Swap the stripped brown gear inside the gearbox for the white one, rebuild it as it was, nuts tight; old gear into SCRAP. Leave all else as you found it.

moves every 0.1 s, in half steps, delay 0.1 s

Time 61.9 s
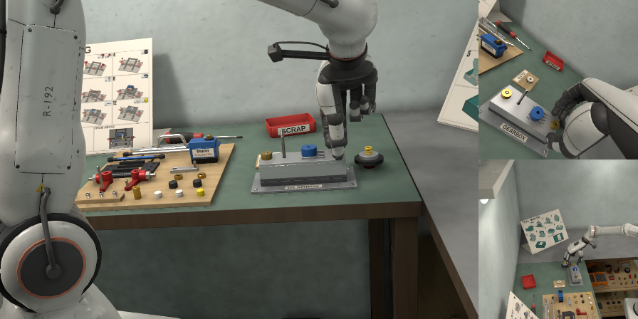C520 R538579485500600503512497599037t521537676i533595678m509595677r486557594l470556585e454484401

Rt500503500i500496500m500496500
Rt500503500i500496500m500496500
Rt500503500i500496500m500496500
Rt500504500i500496500m500496500
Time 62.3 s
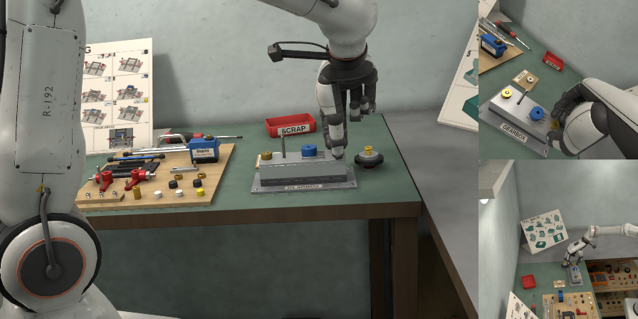C520 R538579485500600503512497599028t522541676i533590678m509590677r486557594l470556585e454484401

Rt500504500i500496500m500496500
Rt500504500i500496500m500496500
Rt499504500i500496500m500496500
Rt499504500i500496500m500496500
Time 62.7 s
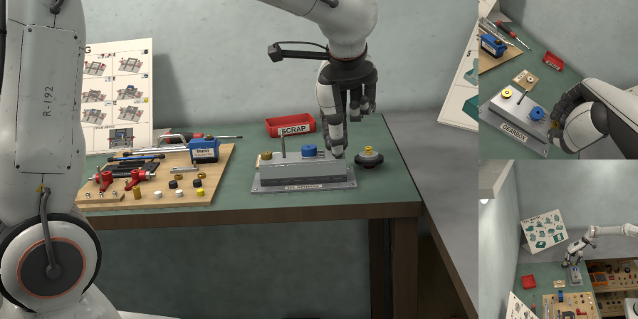C520 R538579485500600503512497599018t522545676i533584678m509585678r486557594l470556585e454484401

Rt500504500i500495500m500499500
Rt500499500i500499500
Rt501505499i500498499m499497499r500500499l500500499
Rt501509497i499496498m499495498r500500496l501500496
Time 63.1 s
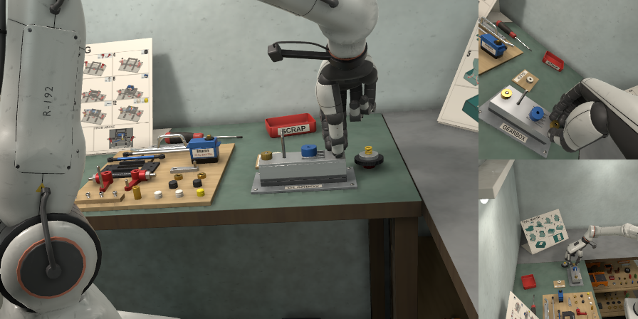C520 R538579485500600503512497599014t521547677i534582678m509584678r486557594l470556585e454484401

Rt501510497r500500496l501501496
Rt501510497i499495498m500495498r500500496l501501496
Rt501509498r500500496l501501496
Rr500500496
